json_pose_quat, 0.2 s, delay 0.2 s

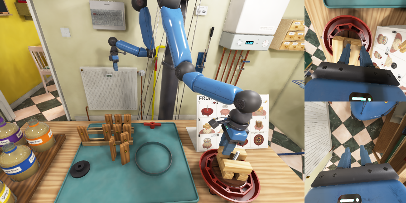R 284 -267 184, 0 0 -100, 0 100 0, 30. L 60 743 165, 0 0 -100, -51 -86 0, 31. Base. Camera 507 968 617, -37 -76 -53, -91 41 5
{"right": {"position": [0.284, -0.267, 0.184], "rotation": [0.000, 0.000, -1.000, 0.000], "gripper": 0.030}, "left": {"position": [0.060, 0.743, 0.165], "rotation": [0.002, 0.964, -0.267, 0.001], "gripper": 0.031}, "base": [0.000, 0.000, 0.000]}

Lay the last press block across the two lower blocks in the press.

{"left": {"position": [0.062, 0.746, 0.154], "rotation": [0.002, 0.965, -0.263, 0.002], "gripper": 0.046}}
